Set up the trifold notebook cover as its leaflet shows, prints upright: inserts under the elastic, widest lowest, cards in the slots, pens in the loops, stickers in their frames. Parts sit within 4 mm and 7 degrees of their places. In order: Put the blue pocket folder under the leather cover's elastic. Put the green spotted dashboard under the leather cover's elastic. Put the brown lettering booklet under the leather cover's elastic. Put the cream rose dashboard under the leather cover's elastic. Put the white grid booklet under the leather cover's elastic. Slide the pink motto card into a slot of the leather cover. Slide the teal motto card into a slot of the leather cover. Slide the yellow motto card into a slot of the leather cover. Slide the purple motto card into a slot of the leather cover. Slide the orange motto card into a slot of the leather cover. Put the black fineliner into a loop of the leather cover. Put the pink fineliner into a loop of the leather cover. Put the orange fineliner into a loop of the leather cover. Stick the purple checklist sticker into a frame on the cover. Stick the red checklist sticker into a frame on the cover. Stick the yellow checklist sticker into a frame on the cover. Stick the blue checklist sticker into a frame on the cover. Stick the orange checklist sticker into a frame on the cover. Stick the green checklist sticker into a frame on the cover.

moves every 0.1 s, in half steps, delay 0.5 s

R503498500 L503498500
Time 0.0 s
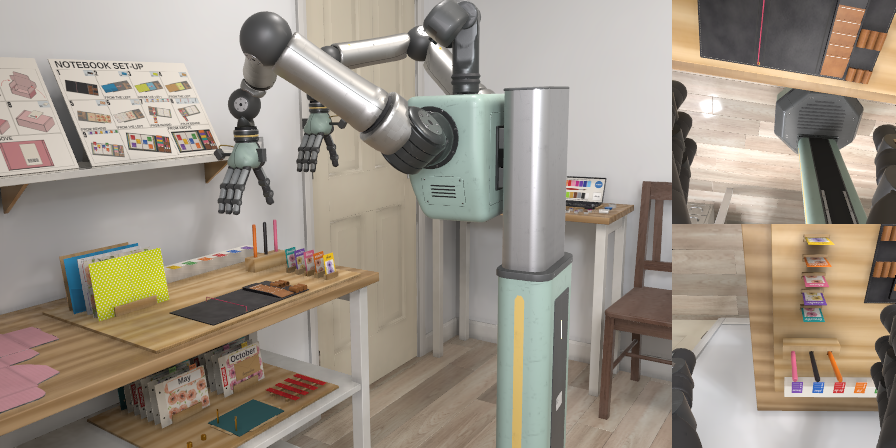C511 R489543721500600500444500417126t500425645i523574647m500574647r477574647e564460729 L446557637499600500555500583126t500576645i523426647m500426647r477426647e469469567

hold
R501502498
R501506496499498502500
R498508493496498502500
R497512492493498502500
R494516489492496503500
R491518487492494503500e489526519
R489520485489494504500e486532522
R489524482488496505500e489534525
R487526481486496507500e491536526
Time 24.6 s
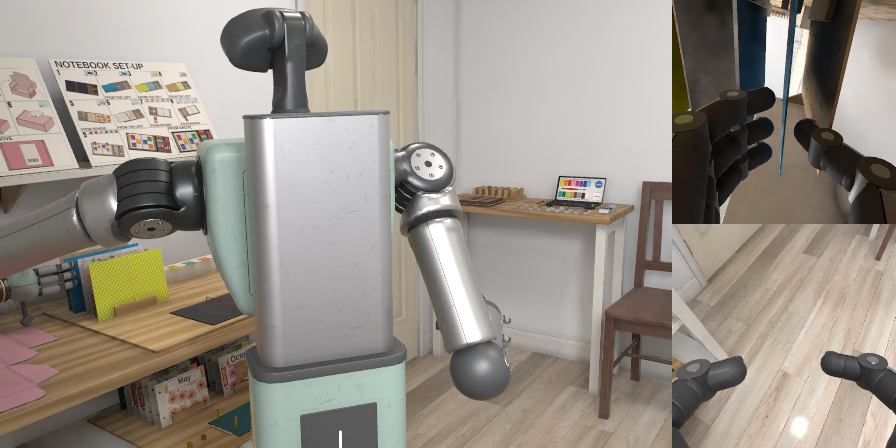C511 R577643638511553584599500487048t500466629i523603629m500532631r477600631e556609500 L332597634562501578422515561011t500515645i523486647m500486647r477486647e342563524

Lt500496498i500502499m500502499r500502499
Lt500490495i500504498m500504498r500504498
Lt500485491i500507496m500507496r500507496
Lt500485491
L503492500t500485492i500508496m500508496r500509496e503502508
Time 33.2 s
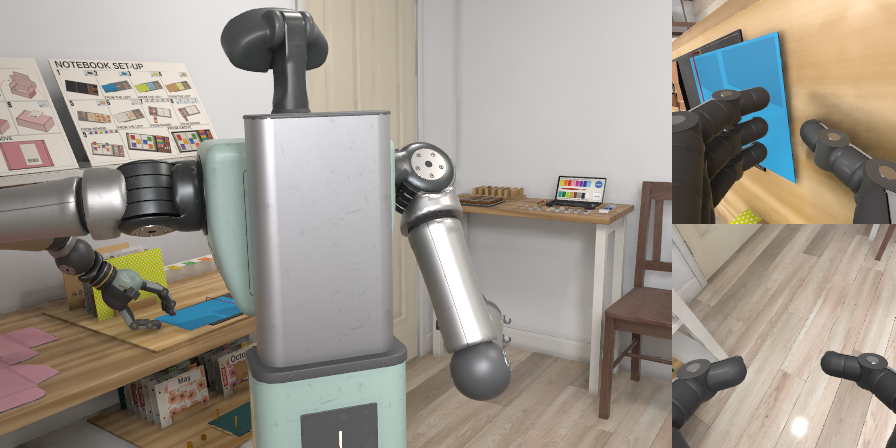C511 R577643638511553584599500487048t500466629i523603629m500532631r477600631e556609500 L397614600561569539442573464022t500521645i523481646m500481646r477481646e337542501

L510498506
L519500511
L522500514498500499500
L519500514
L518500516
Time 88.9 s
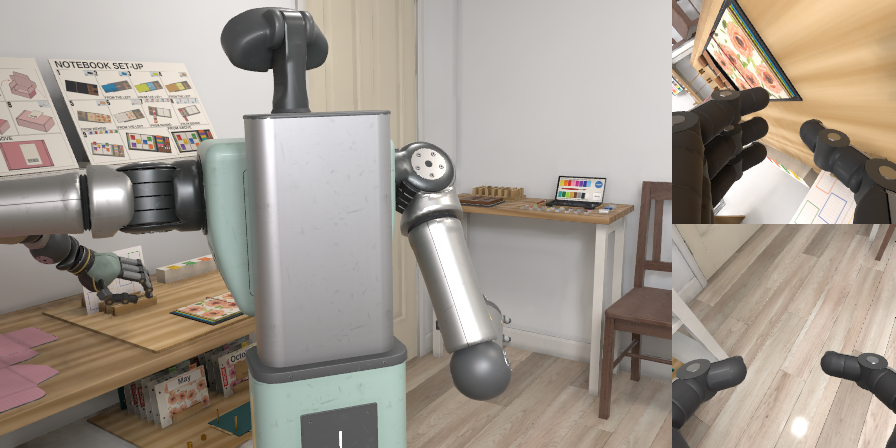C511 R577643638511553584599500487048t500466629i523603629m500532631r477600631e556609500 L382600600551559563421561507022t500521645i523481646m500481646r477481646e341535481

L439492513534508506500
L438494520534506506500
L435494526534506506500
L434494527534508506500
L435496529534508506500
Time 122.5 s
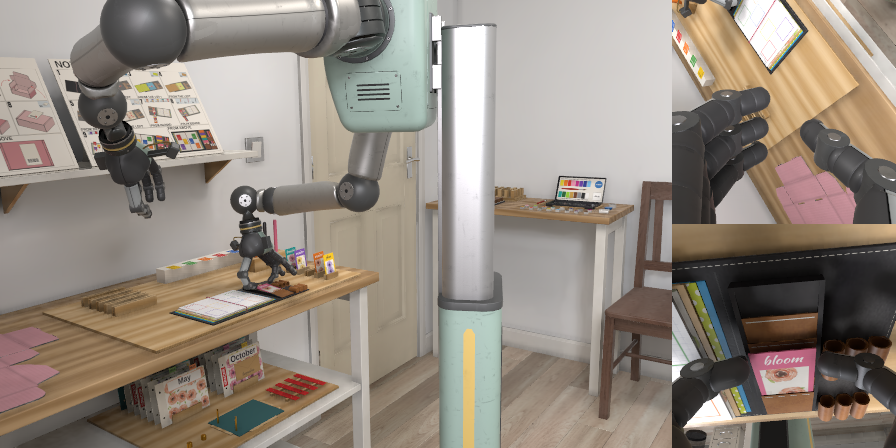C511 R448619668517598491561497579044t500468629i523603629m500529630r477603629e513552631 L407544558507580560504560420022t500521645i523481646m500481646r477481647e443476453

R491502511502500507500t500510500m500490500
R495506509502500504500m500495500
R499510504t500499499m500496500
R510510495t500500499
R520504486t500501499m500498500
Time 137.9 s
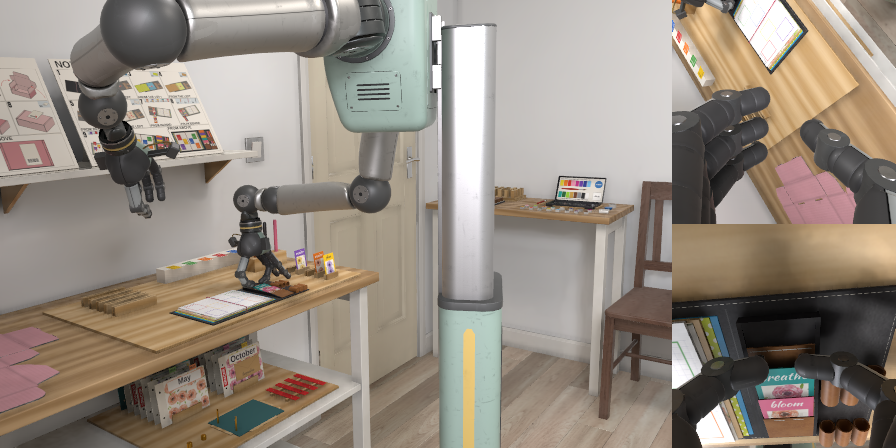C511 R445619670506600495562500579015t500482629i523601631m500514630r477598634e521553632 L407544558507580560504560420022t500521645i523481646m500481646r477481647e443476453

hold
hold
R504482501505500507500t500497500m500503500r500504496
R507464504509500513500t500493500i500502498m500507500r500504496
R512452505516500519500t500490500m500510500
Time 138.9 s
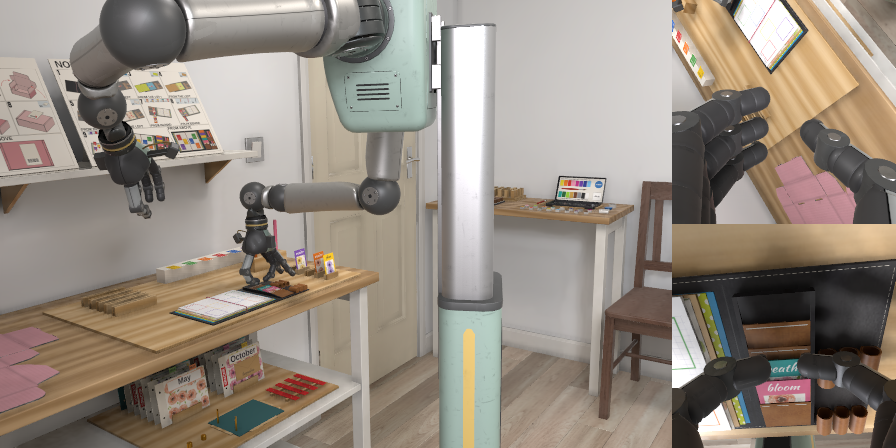C511 R447615670500600500562500579022t500480629i523601631m500519631r477599633e530554629 L406544558507580560504560420022t500521645i523481646m500481646r477481647e443476453

R556474533523500528500e640454589
R565484535522500530500e647426611
R571494537521500531500e636408599
R575498539522500530500e614408561
R578498541523500528500e593420517
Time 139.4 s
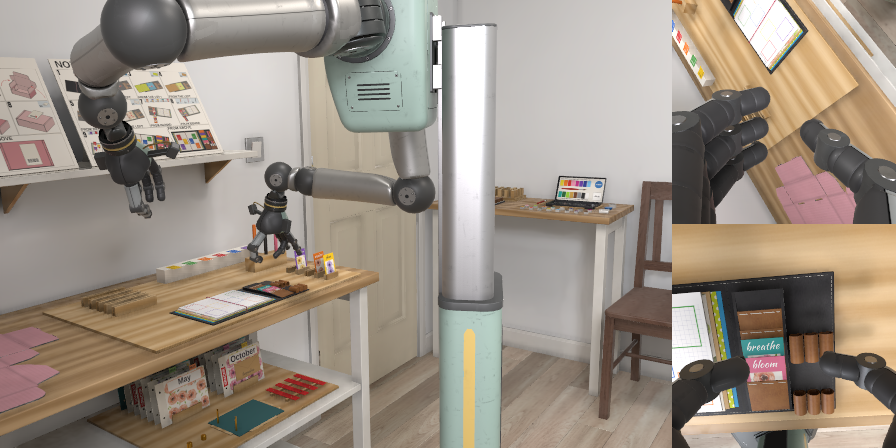C511 R454600674476595519562500579047t500467629i523601631m500531631r477602629e555551633 L407544558507580560504560420022t500521645i523481646m500481646r477481647e443476453

R578500544523500528500
R580502545525500529500
R577500543523500528500
R565500535519500524500
R546500524514500517500
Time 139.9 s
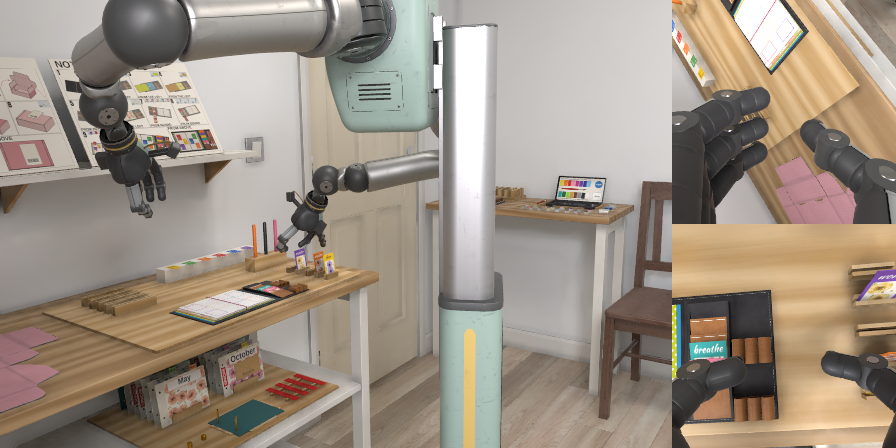C511 R472597684452579537562500579048t500466629i523601631m500532631r477603629e589529653 L407544558506580560504560420022t500521645i523481646m500481646r477481647e443476453

R529502515509500511500
R518500510505500507500
hold
R504500501502502501500
hold
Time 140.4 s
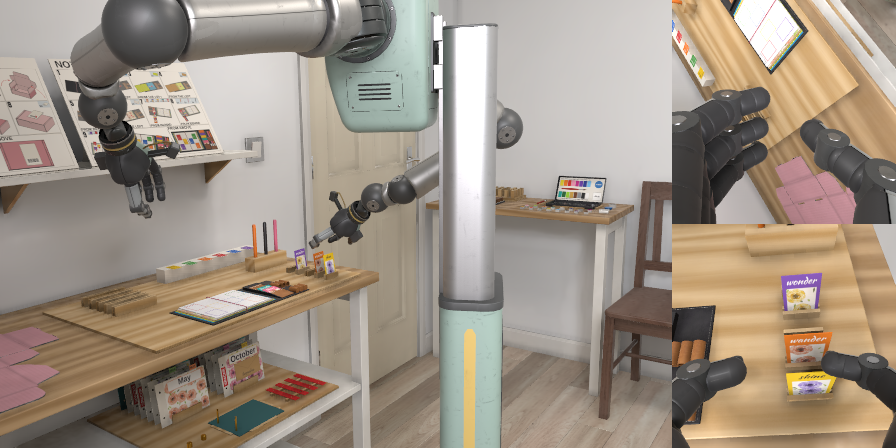C511 R490597695435557550561500579048t500466629i523601631m500532631r477603629e602517646 L407544558506580560504560420022t500521645i523481646m500481646r477481647e443476453

hold
R496518502
R490536505
R492540506e479524509
R496534505
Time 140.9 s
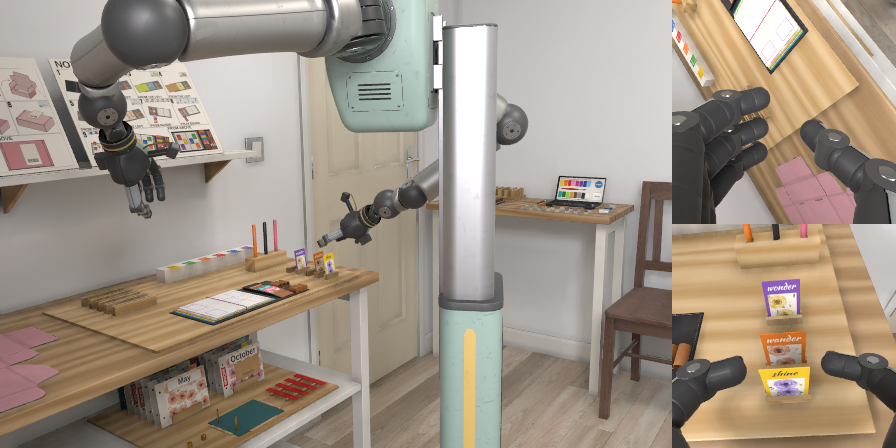C511 R493597697433553553562500579048t500466629i523601631m500532631r477603629e603516644 L407544558507580560504560420022t500521645i523481646m500481646r477481647e443476454

R500526500
R503520497
hold
R503502500
R503500500t500501500i500502498m500499500
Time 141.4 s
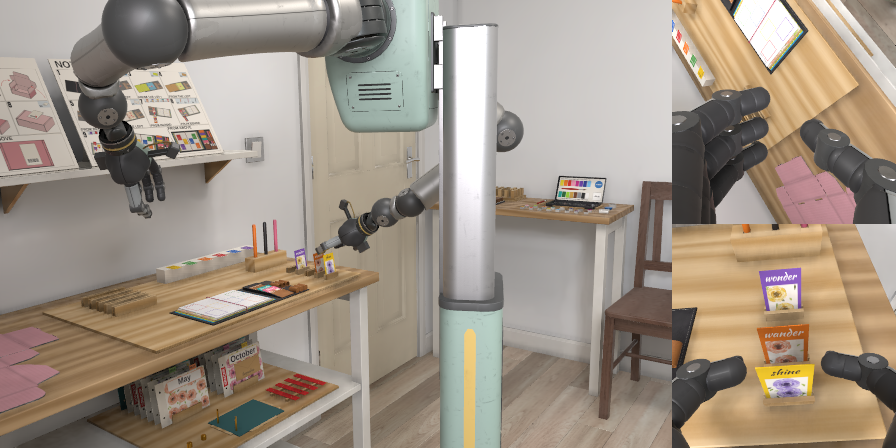C511 R492604698433552553562500579048t500466629i523601631m500532631r477603629e599521645 L407544558507580560504560420022t500521645i523481646m500481646r477481647e443476454

Rt500505500m500495500
hold
Ri500502498m500495500
Rt500504500m500496500
Rt500503499i500502498m500497499r500499501
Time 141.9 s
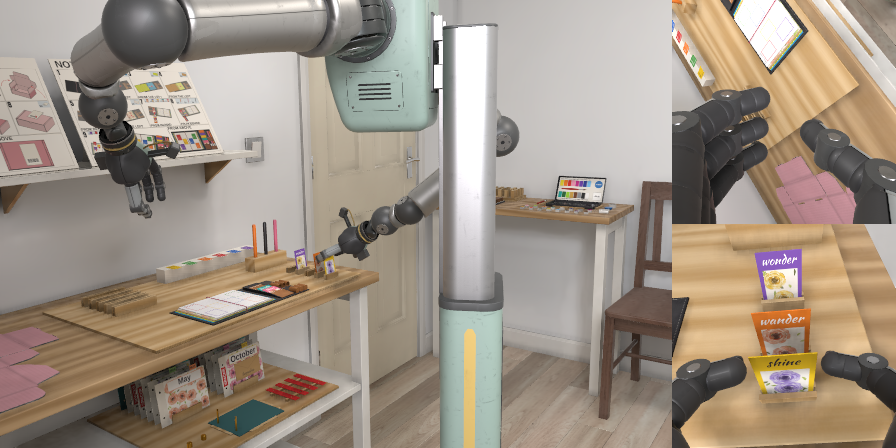C511 R492608698433553553562500579048t500466629i523601631m500532631r477603629e598523644 L407544558506580560504560420022t500521645i523481646m500481646r477481647e443476453

Rt500503499i500499501m500497498r500495504
Ri500497502r500494505
Rt500503499i500497503m500496499r500494505
Ri500497502m500497499r500494504
Ri500496503r500494504
Rr500495504
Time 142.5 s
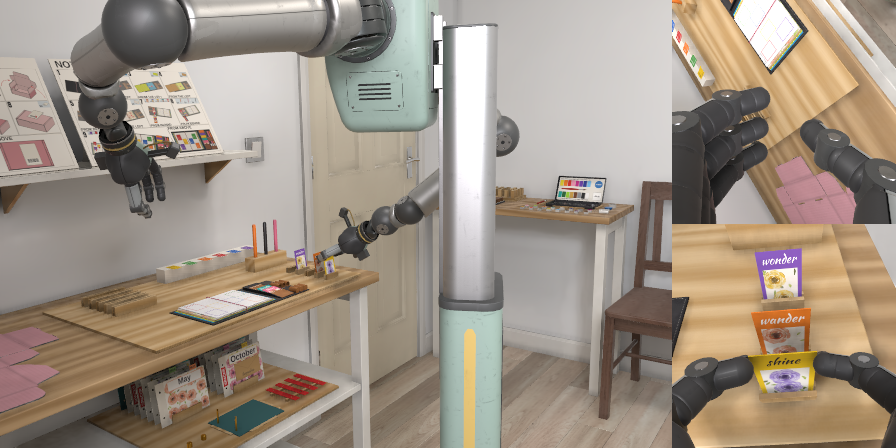C511 R492608698433553553562500579038t500471629i523600632m500527631r477602629e598523644 L407544558507580560504560420022t500521645i523481646m500481646r477481647e443476453

Ri500496503e499508470
Re496518441
Re490522426
Re485524426
Re479524429
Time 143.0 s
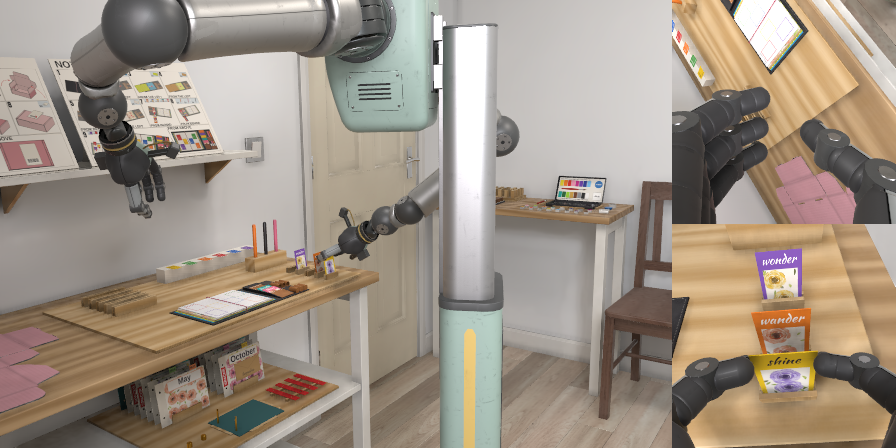C511 R492608698433553553562500579038t500471629i523594636m500527630r477593637e598523644 L407544558507580560504560420022t500521645i523481646m500481646r477481647e443476453

R502500501e474524430
Re467522432
Re463522436
Re459522441
Re455522442
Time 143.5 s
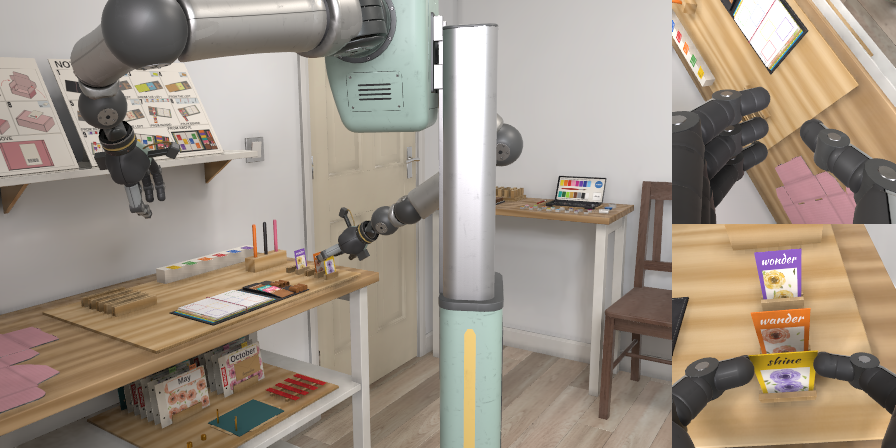C511 R492608698433553553562500579038t500471629i523592638m500527630r477591638e595528626 L407544558507580560504560420022t500521645i523481646m500481646r477481647e443476453

R503500500e458518453
R504498498503500503500e477508472
R506492500e495500488
R502478501
R497468500498500499500
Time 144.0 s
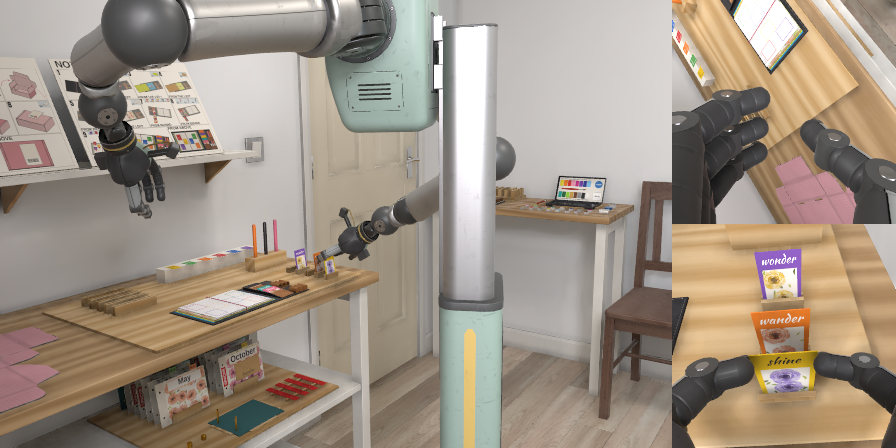C511 R492608698433552553562500579038t500471629i523592638m500527630r477591638e584534609 L407544558507580560504560420022t500521645i523481646m500481646r477481647e443476453

R490464496492500493500
R480464493486500485500
R468466491483500480500
R459472489481500476500
R454482486480498475500
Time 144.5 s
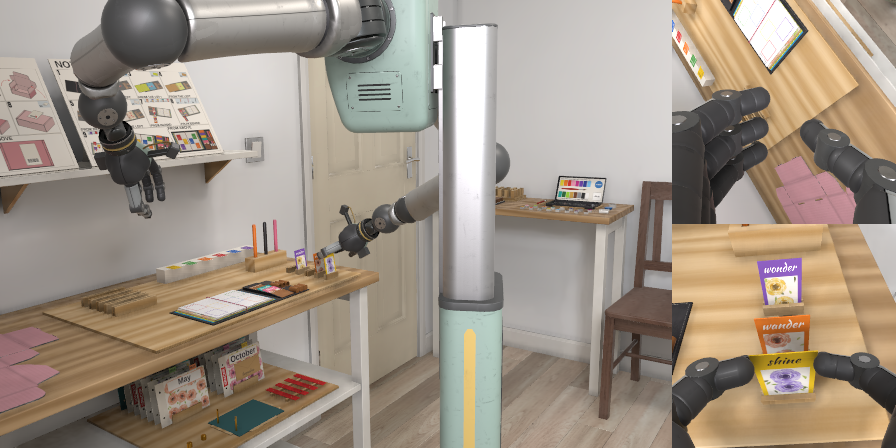C511 R491603697433551553562500579038t500471629i523592638m500527630r477591638e582535604 L407544558507580560504560420022t500521645i523481646m500481646r477481647e443476453

R448486487477498472500
R448494487477500472500
R446500485477500472500
R446506485475500471500e389552534
R445514484477500469500e363548514
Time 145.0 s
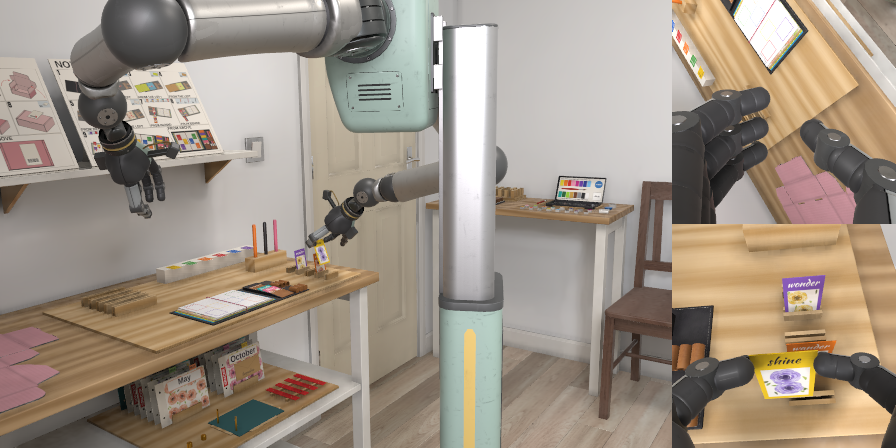C511 R482596694444571543561500579038t500471629i523592638m500527630r477591638e579538609 L407544558507580560504560420022t500521645i523481646m500481646r477481647e443476453

R442520479478500470500m500496499
R440524477475500471500t500503498i500499501r500499501
R442528476475500471500i500498501
R441532473477500472500i500499501m500495499
R442534476478500470500t500503499m500496499r500501499
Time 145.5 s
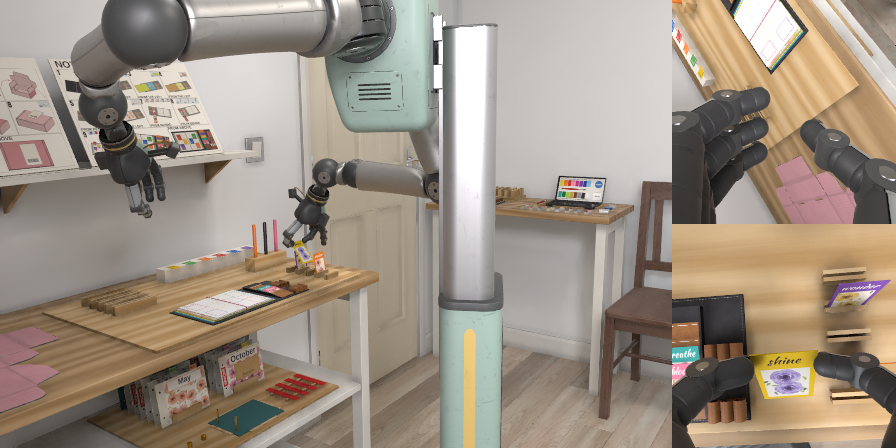C511 R468597690466590526562500579038t500471629i523592638m500527630r477591638e556551620 L407544558506580560504560420022t500521645i523481646m500481646r477481647e443476453

R442534476478498470500t500502499r500502498
R442534476477498472500i500503497
R447532475480500475500i500504497r500499500
R460522482484500481500
R474514488489500488500
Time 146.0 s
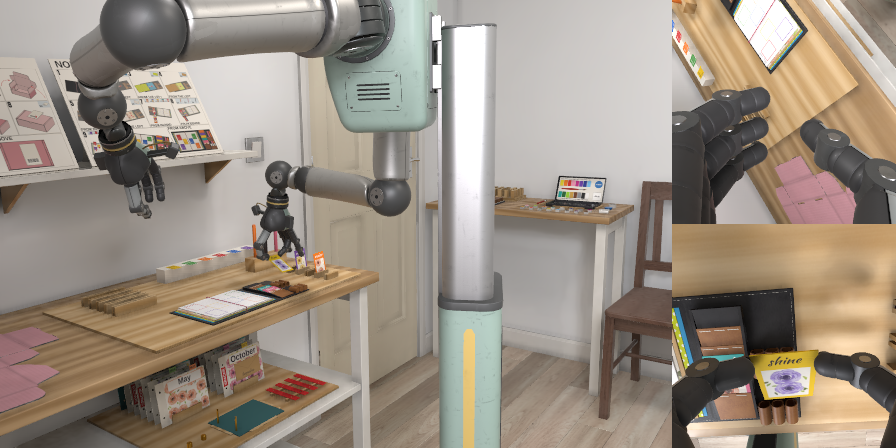C511 R451606683493600505562500579038t500472629i523591638m500527631r477590639e526554628 L407544558506580560504560420022t500521645i523481646m500481646r477481647e443476453

R485510493494500492500
R493506496497500495500
R497502497
hold
hold
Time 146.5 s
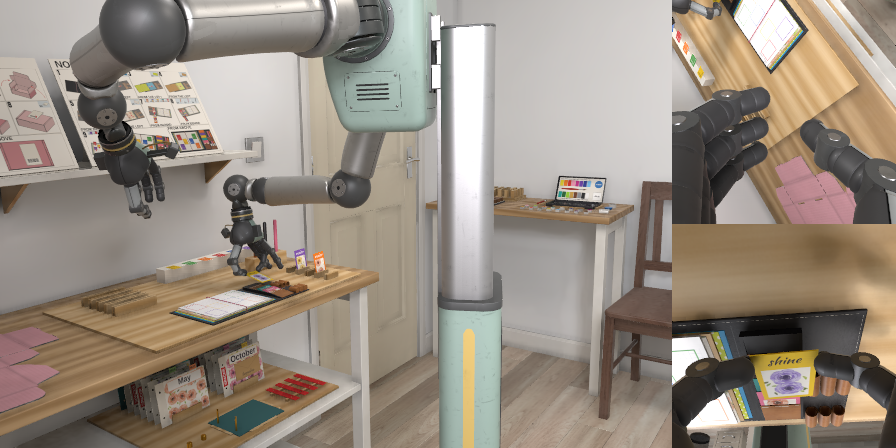C511 R439613677514598489561500579038t500472629i523593637m500527631r477590638e506549638 L406544558507580560504560420022t500521645i523481646m500481646r477481647e443476453

hold
R495500506508500507500
R488504511515500510500
R491506508
R499508504504502501500
R502508501
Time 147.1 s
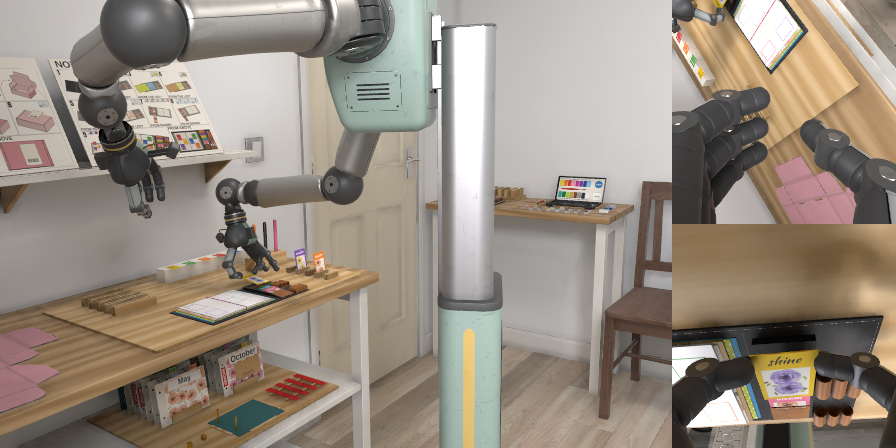C511 R437614676517598487561500579038t500472629i523594637m500527631r477590639e504548639 L407544558507580560504560420022t500521645i523481646m500481646r477481647e444476453

R503506500
R506502500
R508500499
R507500495
R505500491
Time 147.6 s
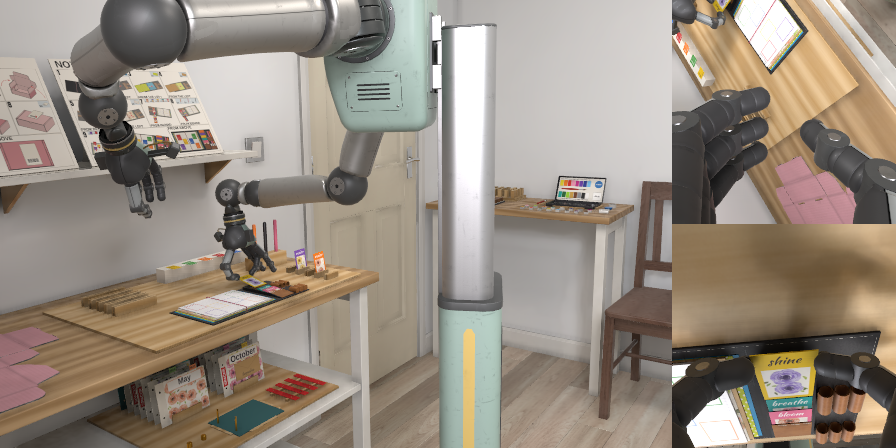C511 R435616678513599494562496578038t500472629i523594637m500527631r477590639e507549641 L407544558507580560504560420022t500521645i523481646m500481646r477481647e444476453

R507500492
R508502497
R511502496
R511502494
R512502492498500499500
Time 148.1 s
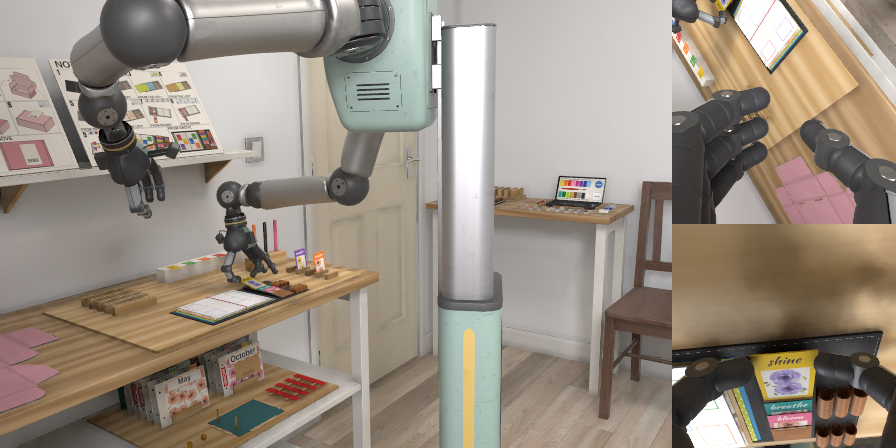C511 R436617677513599494562496578038t500471629i523594637m500527631r477590639e508550641 L407544558507580560504560420022t500521645i523481646m500481646r477481647e444476453

R512502492495500496500
hold
R503500500
hold
hold
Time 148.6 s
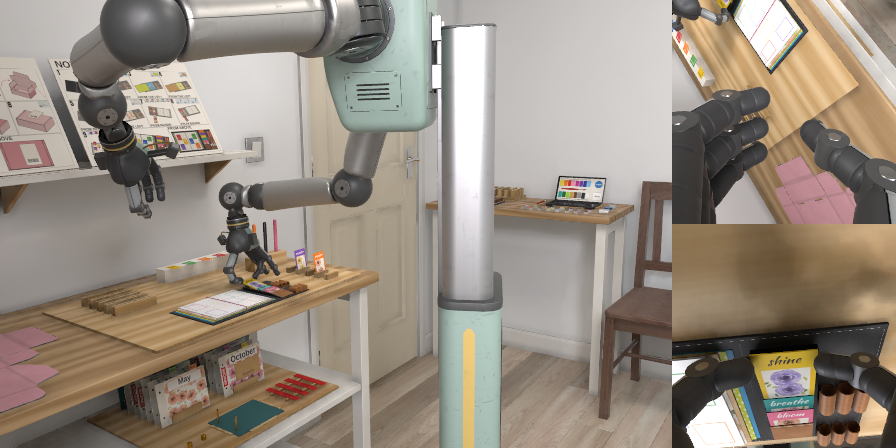C511 R438618676513599494562496578038t500471629i523594637m500527631r477590639e510550639 L407544558507580560504560420022t500521645i523481646m500481646r477481647e444476453

R508500497497498497500
R511502494497498495500t500501500m500497499r500501500
R508502494i500501500m500499500r500501500
Rt500499500m500501500r500499500
Rr500499500
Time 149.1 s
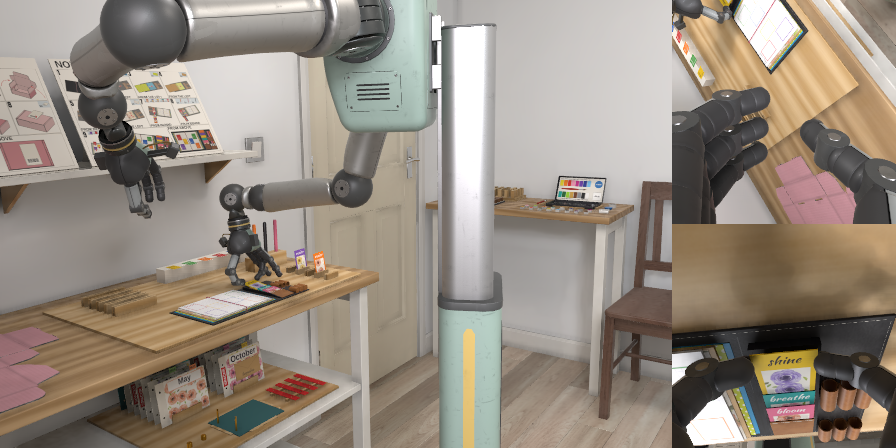C511 R439618675515599492562497578038t500471629i523594637m500527631r477590639e509550639 L407544558507580560504560420022t500521645i523481646m500481646r477481647e443476453

Rt500498500i500500501m500502500
Rt500497500i500504497m500503500r500506496
Ri500506495m500502500r500508494
Ri500505496r500509494
Rr500507495
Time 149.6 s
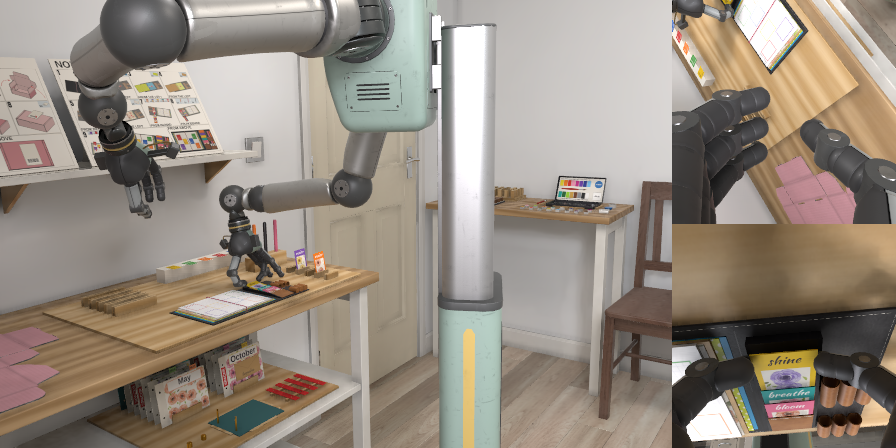C511 R441619674517598491561496579038t500471629i523594637m500527631r477590639e509550638 L407544558507580560504560420022t500521645i523481646m500481646r477481647e443476453

Rr500505496
R502498501i500504496
R499494504502502504500r500502498
R496488507501502508500t500503501m500498500
R494490510502500510500t500507501m500494500
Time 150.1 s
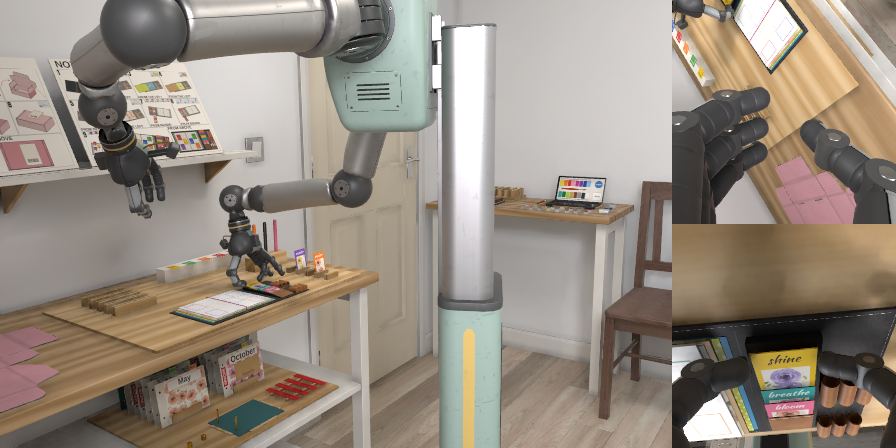C511 R441619673517598491561496579044t500469629i523598634m500530631r477599633e509550638 L407544558507580560504560420022t500521645i523481646m500481646r477481647e443476453

R490494512504500511500t500510500m500491499
R490498512502500510500t500512500m500489500
R491502513503500508500t500510500m500493500
R495508509m500495500
R500512503t500495499m500498499
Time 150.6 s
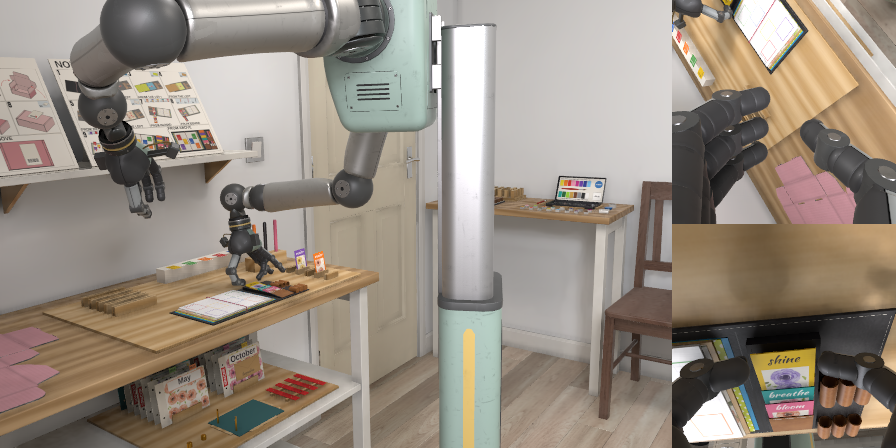C511 R440617675513599492562498578042t500469629i523599633m500529631r477602629e510551638 L407544558507580560504560420022t500521645i523481646m500481646r477481647e443476453

R510508495t500497498i500502498m500495498r500497503
R519504487t500499499i500504496m500497500r500501500
R524502481t500504500
R524500481t500502500i500505496m500499500r500500499
R520500486t500504499i500501499m500496498r500497503
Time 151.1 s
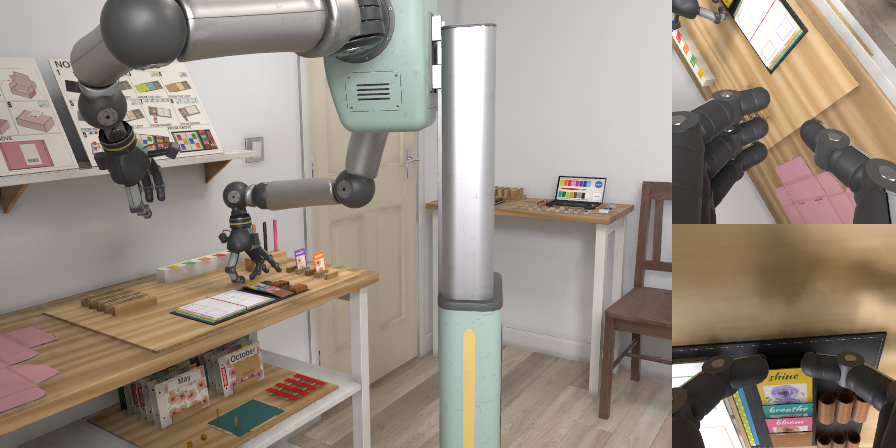C511 R437618677507600494562500579018t500482630i523598633m500518631r477602629e511551639 L407544558507580560504560420022t500521645i523481646m500481646r477481647e443476453

R512500492i500498501m500495498r500495504
R510502495t500502500i500504497m500501501r500503497
R508500497i500503498
hold
Ri500504496
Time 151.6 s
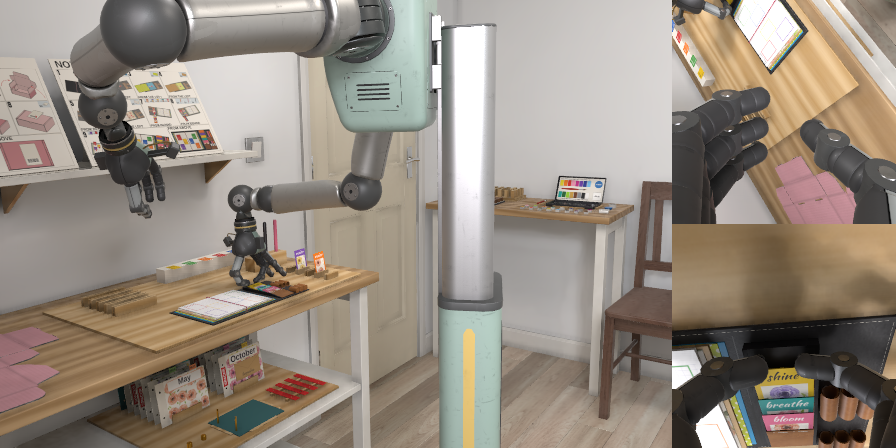C511 R441619674507600495562500579016t500481629i523599633m500515630r477600631e516552635 L407544558507580560504560420022t500521645i523481646m500481646r477481647e443476453

Ri500504496
hold
R502496501500500503500t500499500i500502498m500502500
R504482501505500507500t500495500m500506500
R507466504509500513500t500492501m500509500
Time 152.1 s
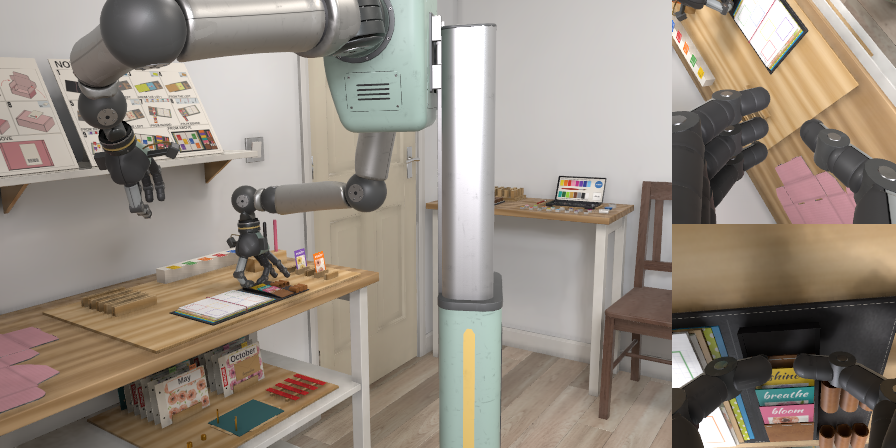C511 R443620672507600495562500579014t500483629i523599633m500514630r477602630e517552634 L407544558507580560504560420022t500521645i523481646m500481646r477481647e443476453

R510452506514500517500t500489501m500511500
R513446509517500523500t500488501m500511500
R517442514520500525500t500490500m500509500
R521444521522500527500m500506500
R526452531520500528500e581496525
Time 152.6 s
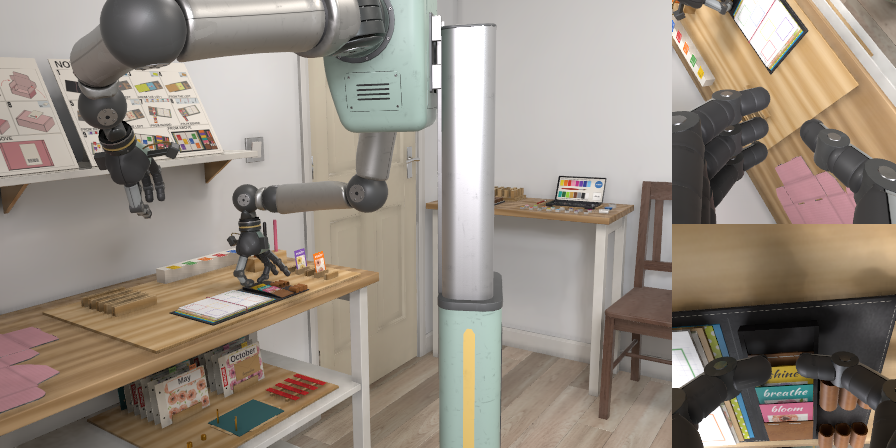C511 R443617673503600497562500579019t500481629i523602629m500518631r477602629e521553632 L406544558507580560504560420022t500521645i523481646m500481646r477481647e443476453

R531462537522500530500e597488547
R536476547520500528500e616474571
R541486554522500530500e624454589
R544492559522500530500e621438592
R548496560522500530500e606434570
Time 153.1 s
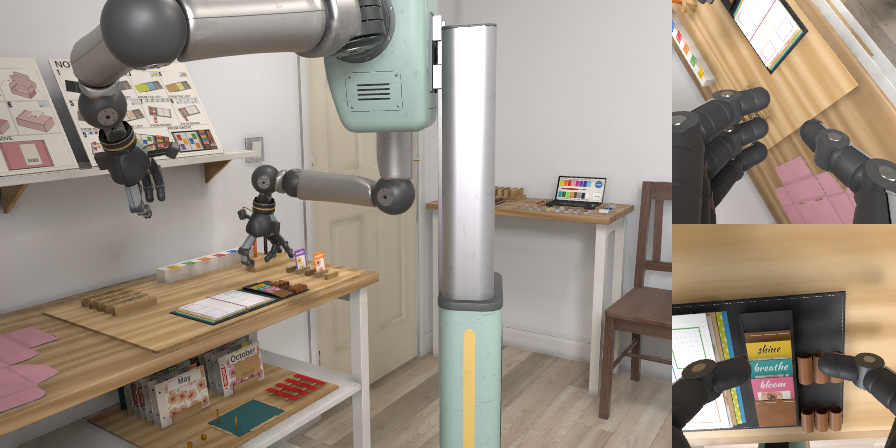C511 R447602677481597515562500579045t500468629i523602629m500531631r477602629e541553632 L407544558507580560504560420022t500521645i523481646m500481646r477481647e443476453

R548498563522500530500e586442538
R549500566523500528500e567454511
R550502567525502529500e555464495
R550502564523502528500
R541500551520500523500
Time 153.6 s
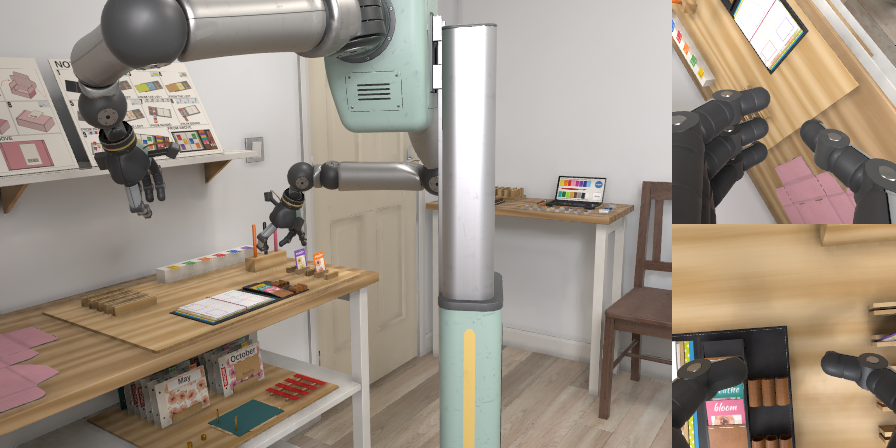C511 R457597691456583534562501579048t500467629i523602629m500532631r477602629e572541653 L407544558507580560504560420022t500521645i523481646m500481646r477481647e443476453

R528500538514500517500
R519500524509500511500
R511500515505500507500
hold
hold
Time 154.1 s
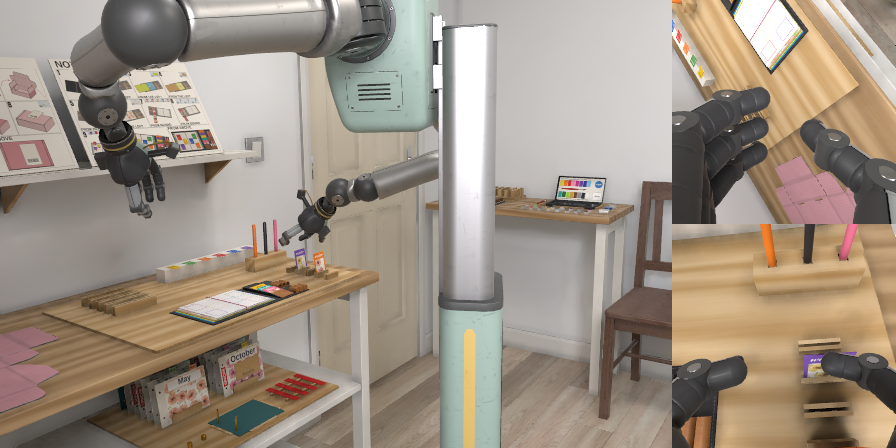C511 R469597709438561549562501579048t500467629i523602629m500532631r477602629e587531653 L407544558507580560504560420022t500521645i523481646m500481646r477481647e443476453

R503500500
hold
R502502501
R497518503
R493534505502502501500
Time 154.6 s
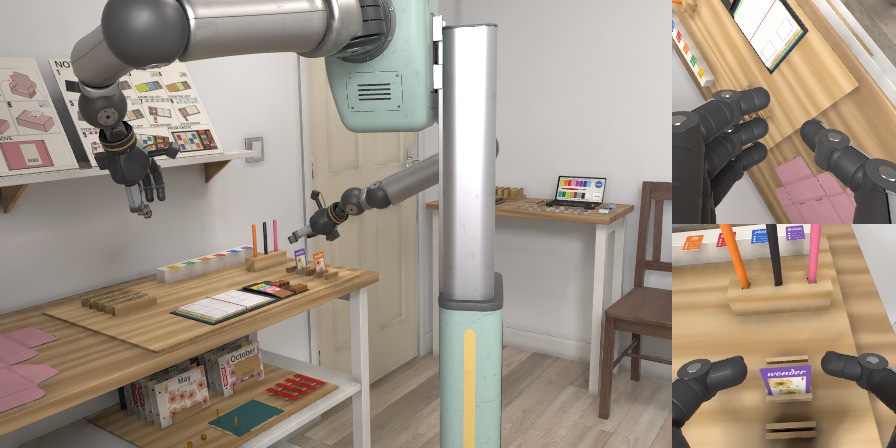C511 R472597714433553552561501579048t500467629i523602629m500532631r477602629e588531652 L407544558507580560504560420022t500521645i523481646m500481646r477481647e443476453

R493536505
R496532502501500498500
R502524501
R503516500
R504510498
hold
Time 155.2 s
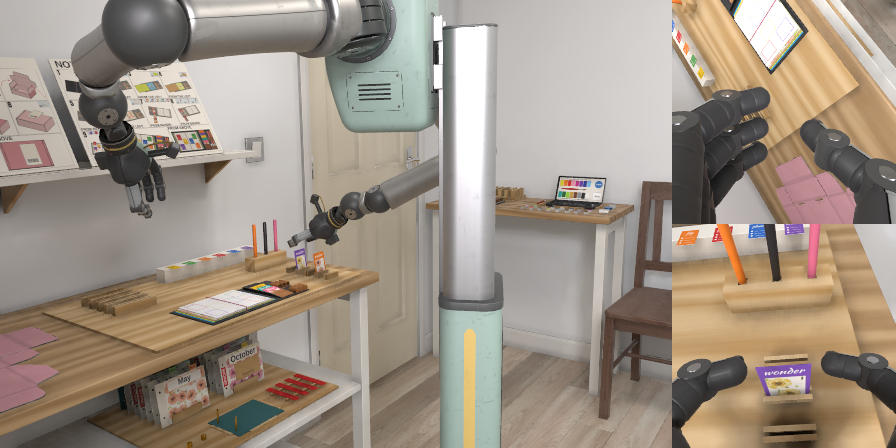C511 R471602715433553553562501578048t500467629i523602629m500532631r477602629e584534651 L407544558506580560504560420022t500521645i523481646m500481646r477481647e443476453

hold
Rt500501500m500498500
Rt500504500m500495500
hold
Rm500495500
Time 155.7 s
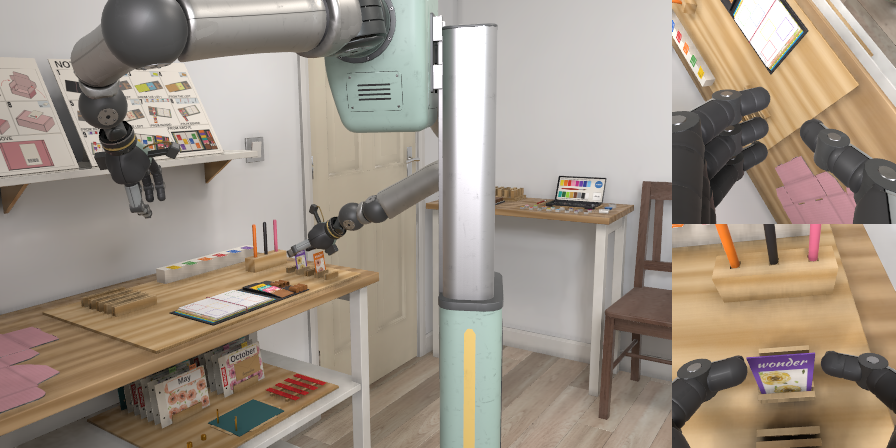C511 R471608715434553553562500578048t500467629i523602629m500532631r477602629e582535650 L407544558506580560504560420022t500521645i523481646m500481646r477481647e443476453

Rt500504500
Rt500503499i500499501m500497499r500499501
Rt500505499i500496503m500495498r500495504
Ri500494505r500494505
Ri500494505r500494505
Rt500504498i500494505r500494505
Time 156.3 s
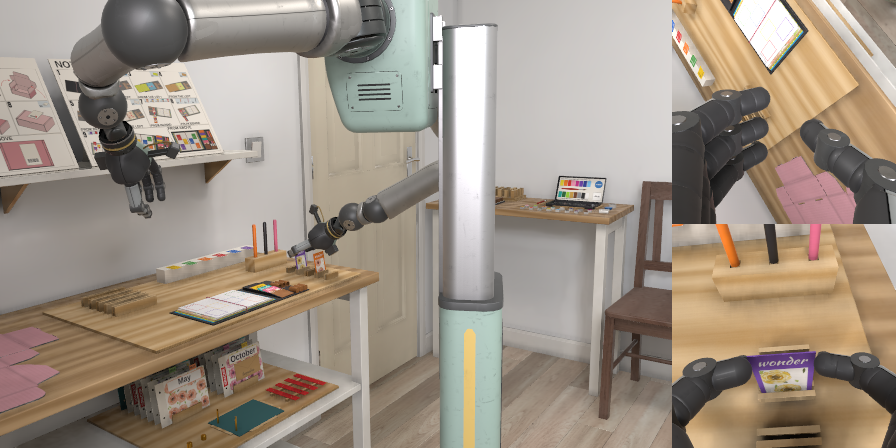C511 R471608715434553553562500578038t500470629i523602629m500526631r477602629e582535650 L407544558507580560504560420022t500521645i523481646m500481646r477481647e443476453

Ri500494505r500494505
Ri500493504r500493505
Ri500493504r500494504
Ri500493504
R503498500502500504500i500495503r500496502
